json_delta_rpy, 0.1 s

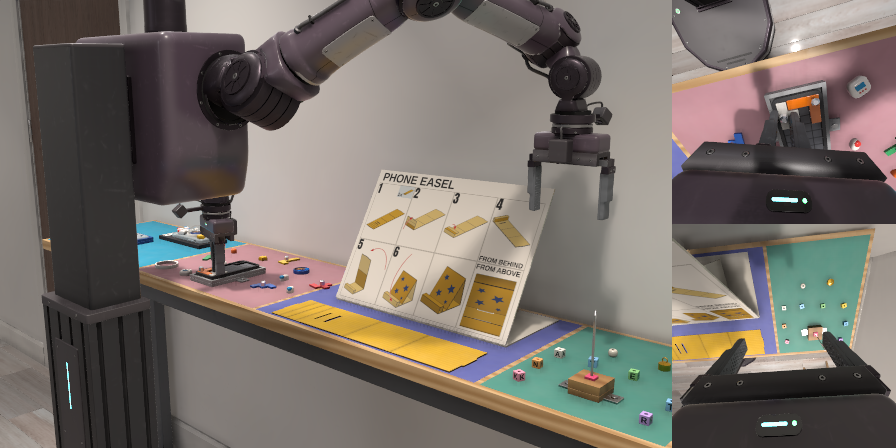R 446 -548 1059, 0 0 -100, 0 -100 0, 110. L 323 255 835, 0 0 -100, 31 95 0, 16. Base. Camera -667 -1124 1285, 69 69 -20, 71 -71 -1

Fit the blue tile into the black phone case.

{"left": {"position": {"x": 0.5, "y": 0.5, "z": 1.6}}}
